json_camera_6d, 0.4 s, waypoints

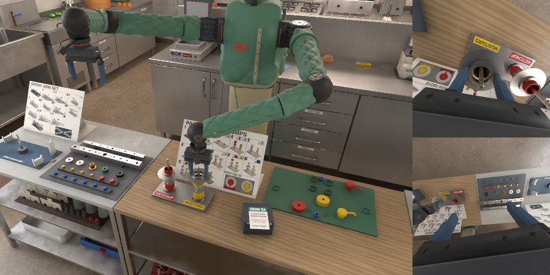R -439 -219 1167, 0 83 55, -97 -13 20, 110. L -34 156 1371, 0 83 55, -97 -14 20, 55. Base. Camera 1044, 0 -84 -55
{"right": {"position": [-0.439, -0.219, 1.167], "rotation": [-0.240, 0.535, -0.810, -0.971, -0.134, 0.199], "gripper": 0.110}, "left": {"position": [-0.034, 0.156, 1.371], "rotation": [-0.243, 0.536, -0.808, -0.970, -0.135, 0.201], "gripper": 0.055}, "base": [0.000, 0.000, 0.000]}

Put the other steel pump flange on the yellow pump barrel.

{"right": {"position": [-0.439, -0.219, 1.167], "rotation": [-0.240, 0.535, -0.810, -0.971, -0.135, 0.198], "gripper": 0.110}, "left": {"position": [-0.035, 0.160, 1.369], "rotation": [-0.240, 0.643, -0.727, -0.970, -0.135, 0.202], "gripper": 0.045}, "base": [0.000, 0.000, 0.000]}
